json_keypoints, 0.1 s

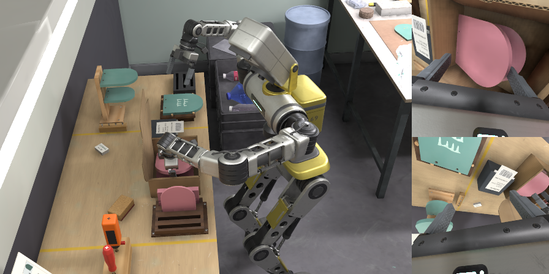R 307 -375 238, 43 17 -88, -37 93 0, 110. L 436 -39 91, -15 -50 -85, 24 82 -52, 110. Base. Camera 699 1245 1277, -23 -74 -64, -94 33 -4
{"right": {"points": [254.6, -396.0, 344.2, 330.5, -435.7, 237.9, 282.9, -314.7, 238.3]}, "left": {"points": [453.6, 20.2, 193.9, 451.2, 13.9, 57.6, 420.1, -92.7, 125.0]}, "base": [0.0, 0.0, 0.000]}

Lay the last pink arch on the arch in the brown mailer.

{"right": {"points": [254.6, -396.1, 344.3, 330.5, -435.8, 238.0, 282.9, -314.8, 238.4]}, "left": {"points": [449.0, 6.5, 179.6, 452.5, 17.6, 43.7, 418.8, -96.5, 95.4]}}
